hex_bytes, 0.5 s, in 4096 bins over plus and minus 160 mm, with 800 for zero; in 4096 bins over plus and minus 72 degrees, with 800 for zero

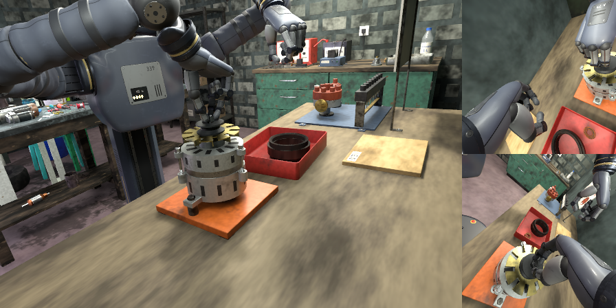R -57 139 572, -1 100 -1, 61 1 79, 11, tips 14 33 124, 24 60 126, 7 58 125, -10 40 61, -21 40 55. L 113 71 710, 0 100 -1, -40 1 92, 7, tips 18 -32 107, 18 -63 108, 6 -43 74, -10 -40 66, -21 -39 60. Camera 345, -3 37 93, 100 9 0

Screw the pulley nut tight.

7FF7FC8017FE802DA5FFF80E8387E37F87E97F47F77E97F380380A7D77F780B7DD7FE801800800800800EF7800800800800800800800800800800800800800800800
